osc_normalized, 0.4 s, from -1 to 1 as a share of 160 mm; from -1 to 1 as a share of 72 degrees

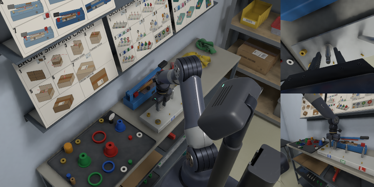R 452 -250 909, 0 0 -100, -9 -100 0, 44. Base. Camera -157 665 2114, 45 -54 -71, -77 -64 0

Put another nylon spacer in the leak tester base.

[-0.223, 0.315, 0.163, -0.002, -0.002, -0.274, 0.12, 0.000, 0.000, 0.000]
